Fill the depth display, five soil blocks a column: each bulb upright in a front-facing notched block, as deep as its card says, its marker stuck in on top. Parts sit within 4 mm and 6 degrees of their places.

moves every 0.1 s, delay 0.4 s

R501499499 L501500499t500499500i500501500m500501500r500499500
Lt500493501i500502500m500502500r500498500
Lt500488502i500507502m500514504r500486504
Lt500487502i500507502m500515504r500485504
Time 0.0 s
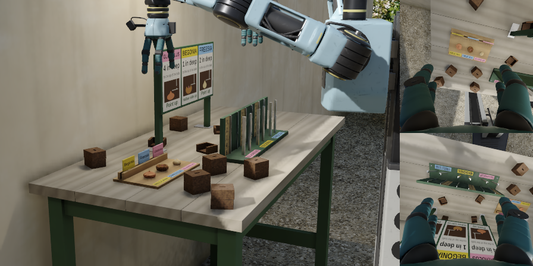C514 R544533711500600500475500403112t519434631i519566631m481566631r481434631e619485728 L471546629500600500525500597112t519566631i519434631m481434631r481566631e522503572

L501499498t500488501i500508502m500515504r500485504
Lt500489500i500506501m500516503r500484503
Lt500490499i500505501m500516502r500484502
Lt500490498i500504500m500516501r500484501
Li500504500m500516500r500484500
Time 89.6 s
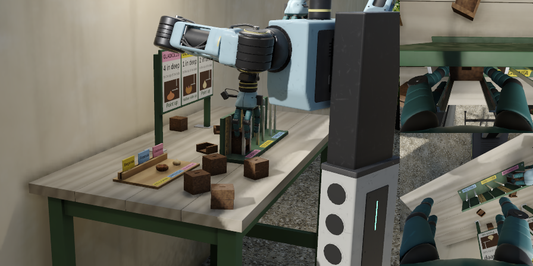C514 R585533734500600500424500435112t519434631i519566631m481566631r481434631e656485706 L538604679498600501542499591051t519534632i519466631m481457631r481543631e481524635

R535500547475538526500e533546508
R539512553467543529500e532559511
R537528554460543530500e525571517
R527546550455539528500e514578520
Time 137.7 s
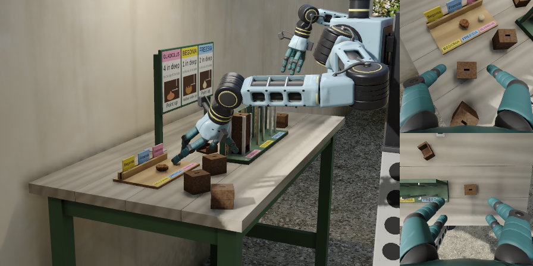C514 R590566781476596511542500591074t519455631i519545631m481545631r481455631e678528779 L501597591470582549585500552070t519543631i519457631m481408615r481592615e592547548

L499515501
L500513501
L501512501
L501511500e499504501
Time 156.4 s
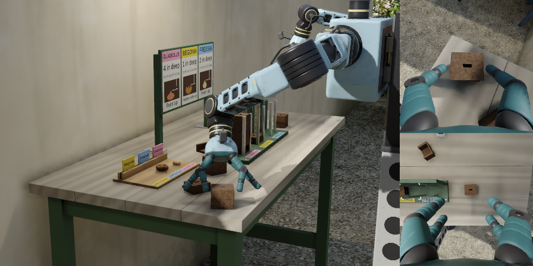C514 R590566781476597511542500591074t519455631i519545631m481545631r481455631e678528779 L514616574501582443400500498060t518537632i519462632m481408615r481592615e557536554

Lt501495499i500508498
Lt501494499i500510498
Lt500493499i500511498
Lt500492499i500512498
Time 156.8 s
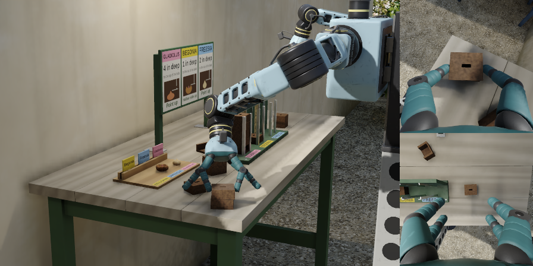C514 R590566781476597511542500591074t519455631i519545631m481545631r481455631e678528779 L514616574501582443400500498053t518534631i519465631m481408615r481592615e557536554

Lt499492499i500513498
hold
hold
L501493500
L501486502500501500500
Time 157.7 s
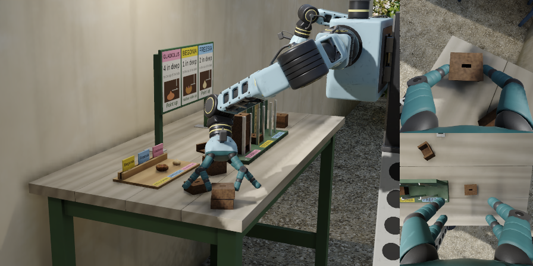C514 R590566781476597511542500591074t519455631i519545631m481545631r481455631e678528779 L514614575501582443400500498052t518533631i519466631m481408615r481592615e558535554

L505471573501528499500
L506471577501530499500
L506472578501530499500
L506472578501530499500e453487546
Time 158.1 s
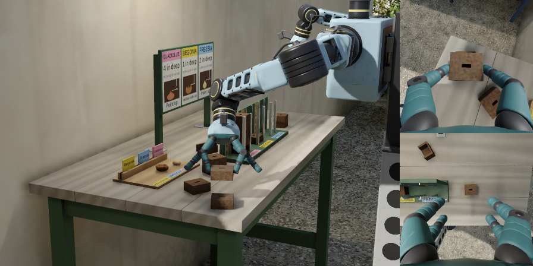C514 R590566781476596512542500591074t519455631i519545631m481545631r481455631e678528779 L514605585493582444401499512052t518533631i519466631m481408615r481592615e558535554

L506472578501530499500e455482551
L507472578501531499500e460480554
L510474578502531499500e466474559
L514477578502532498500e473467562
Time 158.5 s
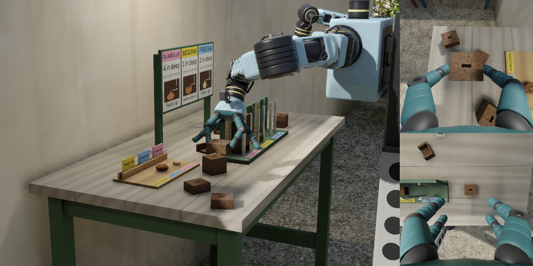C514 R590566781476597511542500591074t519455631i519545631m481545631r481455631e678528779 L516595612474583450411500546052t518533631i519466631m481408615r481592615e544533564

L521481577501533498500e479466565
L527487576501534498500e486474567
L534492574501535498500
L539496572502535498500
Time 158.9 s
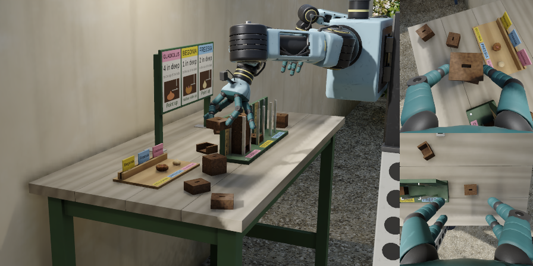C514 R590566781476597511542500591074t519455631i519545631m481545631r481455631e678528779 L518585642458584465437500578052t518533631i519466631m481408615r481592615e527523588

L542499571502535498500
L543500570501535498500
L543500570501536498500
L542500569501535498500
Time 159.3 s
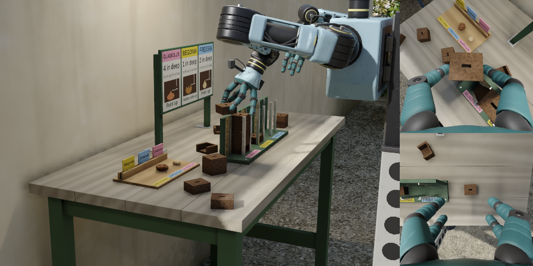C514 R590566781476597511542500591074t519455631i519545631m481545631r481455631e678528779 L527581666449584482468501595052t518533631i519466631m481408615r481592615e523516606

L538501562501532498500
L533500553501527498500
L524500538502521498500
L516500526502514499500
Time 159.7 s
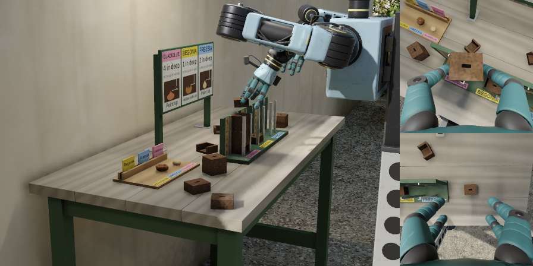C514 R590566782476597511542500591074t519455631i519545631m481545631r481455631e678528779 L543581694448585506514502599052t518533631i519466631m481408615r481592615e525516633

L509505513502508499500
L504509505
L502510500
L501508499
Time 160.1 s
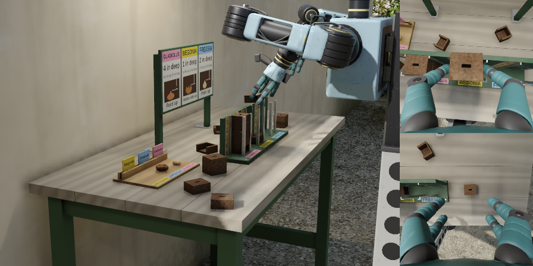C514 R590566782476597511542500591074t519455631i519545631m481545631r481455631e678528779 L552581709453586518538502592052t518533631i519466631m481408615r481592615e529516642

L501505499
L500503499
hold
hold
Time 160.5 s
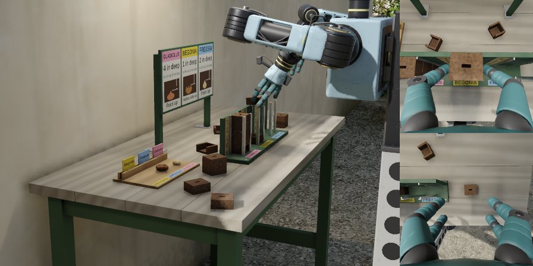C514 R590566781476596511542500591074t519455631i519545631m481545631r481455631e678528779 L554584711454586521543500590052t518533631i519466631m481408615r481592615e529518644

hold
hold
hold
L501499498
hold
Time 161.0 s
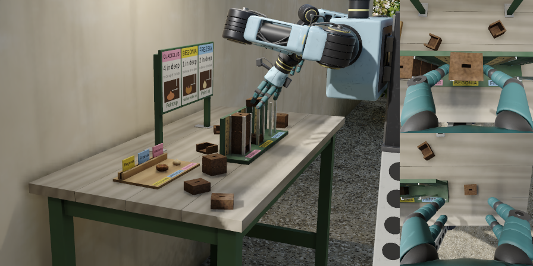C514 R590566781476596511542500591074t519455631i519545631m481545631r481455631e678528779 L553585711454586521543500590052t518533631i519466631m481408615r481592615e529519644

hold
L500500498
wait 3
L500501498500499501500
L499502498501498502500
L499504499
L499505499
L500506499501500503500
L500506499502500505500
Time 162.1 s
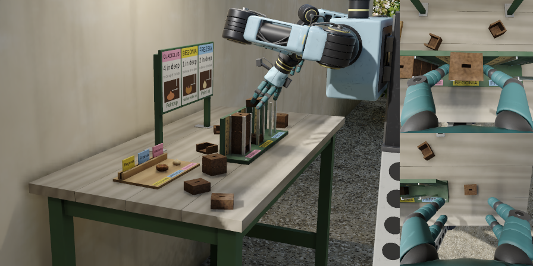C514 R590566781476596511542500591074t519455631i519545631m481545631r481455631e678528779 L553586711454586521542500591052t518533631i519466631m481408615r481592615e529519644

L501506499503500506500
L501506498503500505500
L501504498
hold
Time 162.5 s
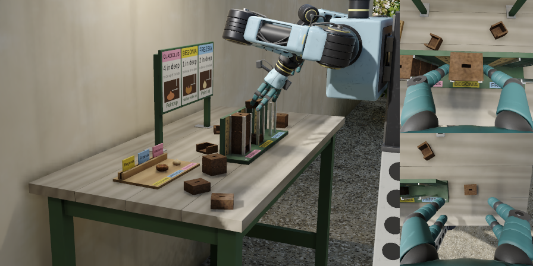C514 R590566781476596511542500591074t519455631i519545631m481545631r481455631e678528779 L553587711452585521541500591052t518533631i519466631m481408615r481592615e529519645

hold
hold
L501505498
L501511498
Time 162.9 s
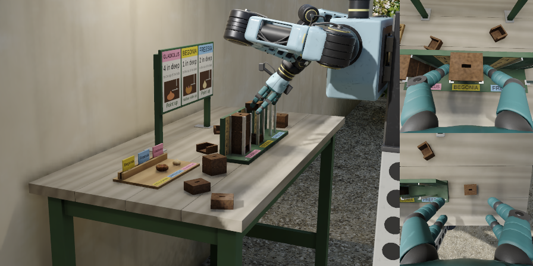C514 R590566782476596511542500591074t519455631i519545631m481545631r481455631e678528779 L553589711447581524541500591052t518533631i519466631m481408615r481592615e530520647

L501517499
L501520499
L500522499e503508507
L500523498
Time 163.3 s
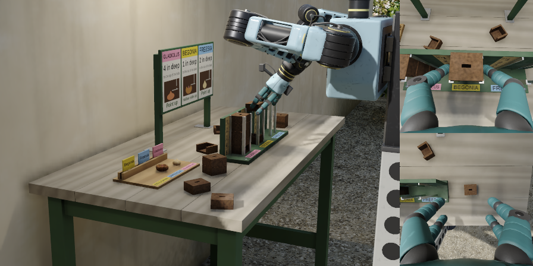C514 R590566781476596511542500591074t519455631i519545631m481545631r481455631e678528779 L553591711447581524541500591051t518533631i519466631m481408615r481592615e531521647

L501523498
L501523498
L501523499
L501523498
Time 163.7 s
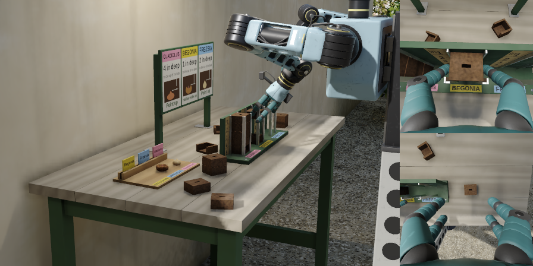C514 R590566781476597511542500591074t519455631i519545631m481545631r481455631e678528779 L553598711447581524541500591051t518533631i519466631m481408615r481592615e531523649

L501521499
L500518498
L500514499
L501510499
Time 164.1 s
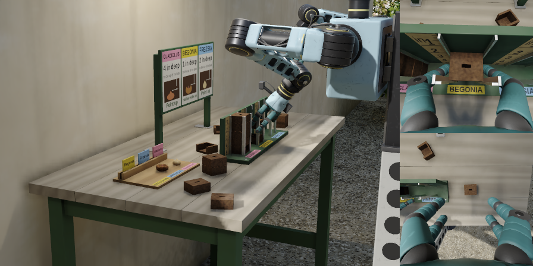C514 R590566781476596511542500591074t519455631i519545631m481545631r481455631e678528779 L553606711447581524541500591051t518533631i519466631m481408615r481592615e532527651

hold
hold
L500501498500500500500
hold
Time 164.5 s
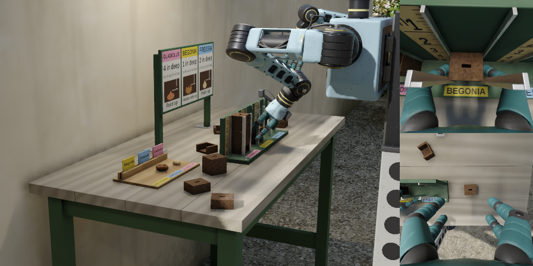C514 R590566781476596511542500591074t519455631i519545631m481545631r481455631e678528779 L553612711447581524541500591051t518533631i519466631m481408615r481592615e533531652

hold
Lt500513500i500487500
Lt500521499i500485500
Lt500525497
Lt500507499i500493499
L501499499t500494501i500501500
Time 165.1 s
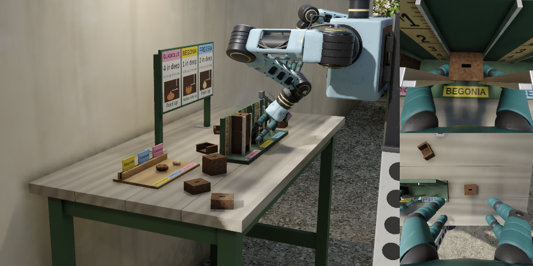C514 R590566781476596511542500591074t519455631i519545631m481545631r481455631e678528779 L553613711446581524541500591052t518533631i519466631m481408615r481592615e533532653

Lt500488502i500504500
hold
Li500503500
hold
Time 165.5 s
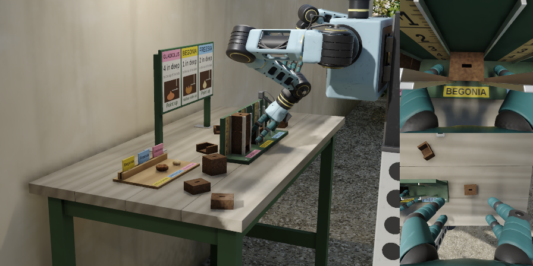C514 R590566781476597511542500591074t519455631i519545631m481545631r481455631e678528779 L553613711447581524541500591085t518554629i519452631m481408615r481592615e533532653

hold
L501493499
L501486499
L501472499
L500461499
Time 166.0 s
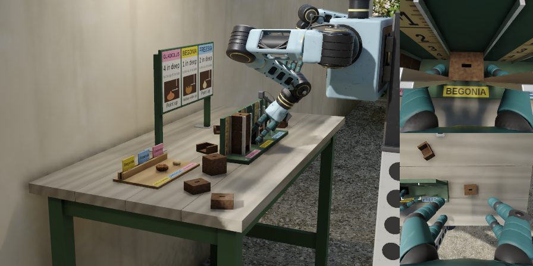C514 R590566781476596511542500591074t519455631i519545631m481545631r481455631e678528779 L553613711447581524541500591071t518544631i519457631m481408615r481592615e533532653

L500451498
L499448497
L495447487497503498500
L490449475493506495500
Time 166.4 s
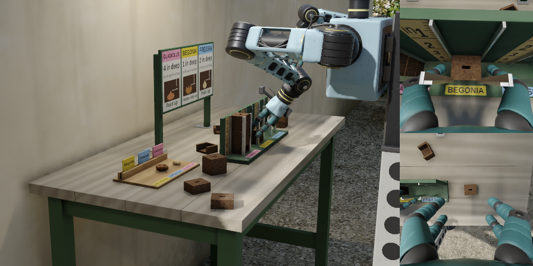C514 R590566782476597511542500591074t519455631i519545631m481545631r481455631e678528779 L553607711447581524541500591071t518543631i519457631m481408615r481592615e532529652

L483451458488511491500
L477454446485514488500
L474455438484516486500
L472457435484517485500
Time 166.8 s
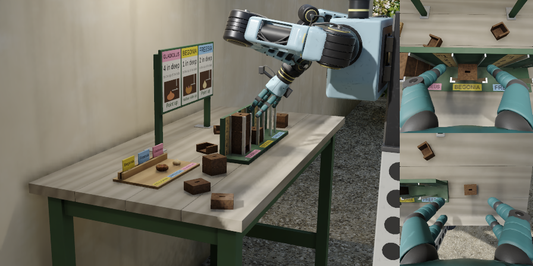C514 R590566782476596511542500591074t519455631i519545631m481545631r481455631e678528779 L552587708450583523544501590071t518543631i519457631m481408615r481592615e529517643

L472463432485517484500
L471472430487517485500
L470488427489514486500
L469504426491512489500e528522423
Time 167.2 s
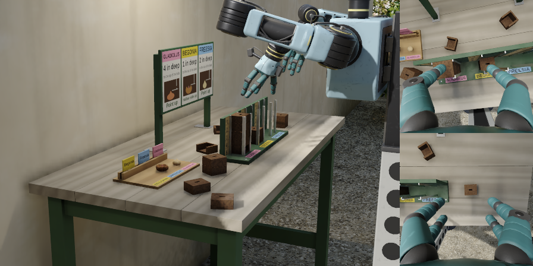C514 R590566781476596511542500591074t519455631i519545631m481545631r481455631e678528779 L545574691464592517558508581071t518543631i519457631m481408615r481592615e524512622

L470521428494508492500
L471532430495506494500
L472539433496504496500
L473541433496503497500
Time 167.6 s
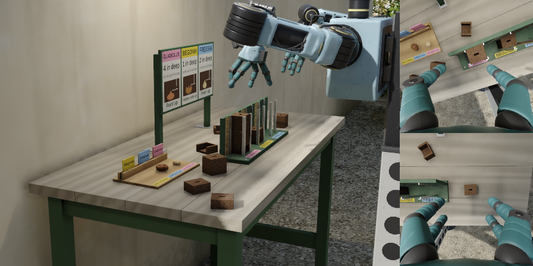C514 R590566781476596511542500591074t519455631i519545631m481545631r481455631e678528778 L533566664485598508575506565071t518543631i519457631m481408615r481592615e530517584

L473542434497503497500
L474543433497503497500
L473543433497503497500
L473543433497503498500
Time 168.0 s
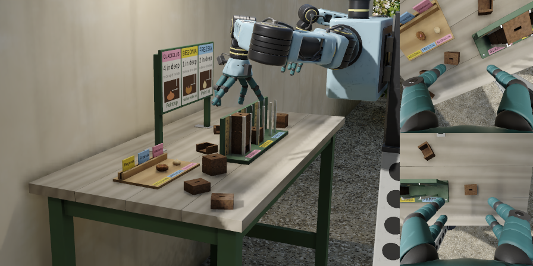C514 R590566781476596511542500591074t519455631i519545631m481545631r481455631e678528779 L523578641491599505580504560071t518543631i519457631m481408615r481592615e544527563

L473542434497503498500
L474541435497503498500
L477537441498503498500
L481532449498503498500
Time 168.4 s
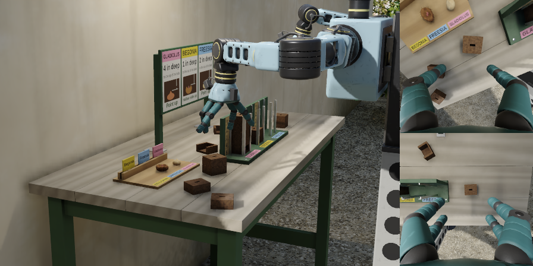C514 R590566781476596511542500591074t519455631i519545631m481545631r481455631e678528779 L514591621495600504582502557071t518543631i519457631m481408615r481592615e556532555

L486523462
L491516474
L496513486
L499513494499500500500
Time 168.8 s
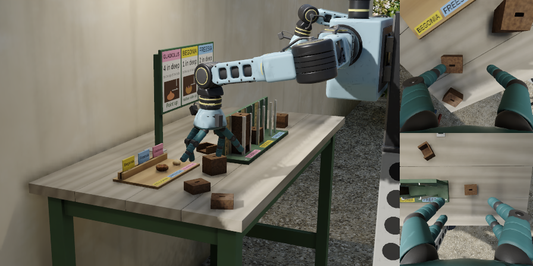C514 R590566781476596511542500591074t519455631i519545631m481545631r481455631e678528779 L505604600499600502584500554071t518543631i519457631m481408615r481592615e563533551

L501512498
L501508500
L501505500
hold
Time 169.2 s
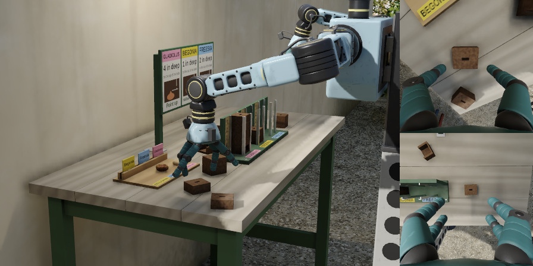C514 R590566781476596511542500591074t519455631i519545631m481545631r481455631e678528779 L502611591500600501585500553071t518543631i519457631m481408615r481592615e563533551

hold
L501500500
hold
hold
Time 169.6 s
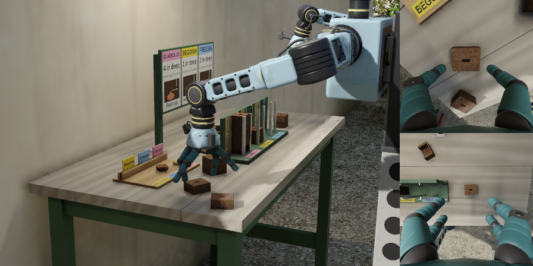C514 R590566781476597511542500591074t519455631i519545631m481545631r481455631e678528779 L502613591500600500585500553071t518543631i519457631m481408615r481592615e562533552

hold
hold
L501500500
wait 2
L499503502500499500500
L498507504
L498511504500498500500
L498512503
L499511502
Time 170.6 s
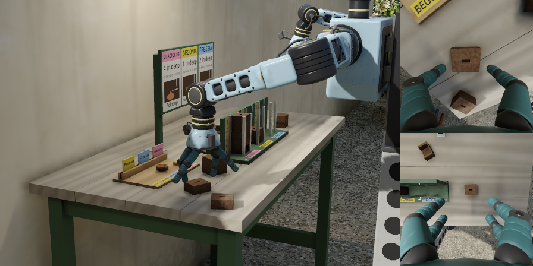C514 R590566781476596511542500591074t519455631i519545631m481545631r481455631e678528779 L502614592500600500585500553071t518543631i519457631m481408615r481592615e562534552

L500508501
L501506500
hold
L501502500
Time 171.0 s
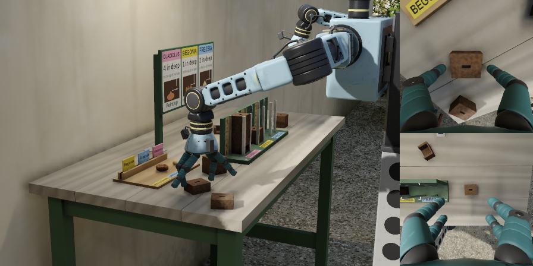C514 R590566781476597511542500591074t519455631i519545631m481545631r481455631e678528779 L501618593500600500584500554071t518543631i519457631m481408615r481592615e560534553

hold
hold
hold
Lt500491500i500508500
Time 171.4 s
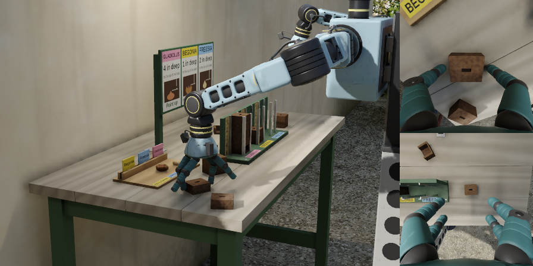C514 R590566781476596511542500591074t519455631i519545631m481545631r481455631e678528779 L501620593500600500584500554071t518543631i519457631m481408615r481592615e559534553

Lt500489500i500510500
Li500509500
hold
Li500505500
Lt501496499i500507500
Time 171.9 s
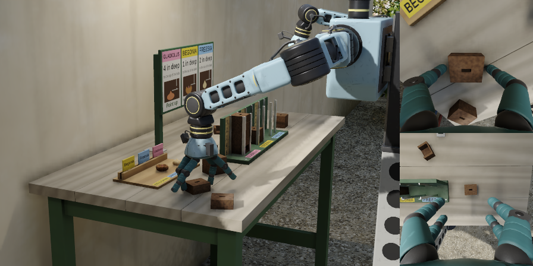C514 R590566781476596511542500591074t519455631i519545631m481545631r481455631e678528779 L501620593500600500584500554063t518539631i519460631m481408615r481592615e559534553

Lt501495499i500509500
Lt501494499i500511500
Lt500493499i500512499
Lt499493499i500513499
hold
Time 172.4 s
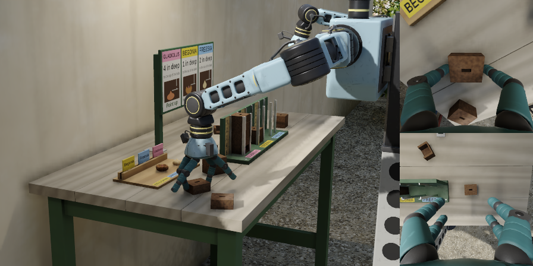C514 R590566781476596511542500591074t519455631i519545631m481545631r481455631e678528779 L501620593500600500584500554053t519534631i519465631m481408615r481592615e559534553

hold
L501494499
L502486501
L505474510499498500500
L511466522499497500500
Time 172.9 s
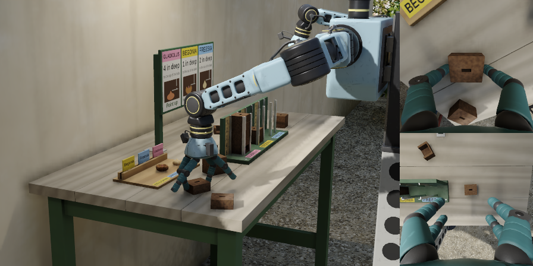C514 R590566781476597511542500591074t519455631i519545631m481545631r481455631e678528779 L501620593500600500584500554052t518534631i519466632m481408615r481592615e559534553

L518461540499495500500
L524460555499493499500
L528460565499491499500
L530461568499491499500
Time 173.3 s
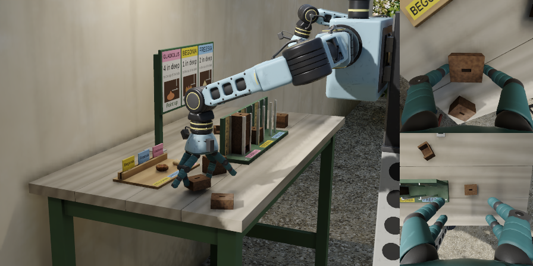C514 R590566781476597511542500591074t519455631i519545631m481545631r481455631e678528779 L501616594500600500584500555052t518534631i519466632m481408615r481592615e560534553

L530461569500491499500
L530461569500491499500
Re500501500 L531463570500491498500e455489538
L532465571500491498500
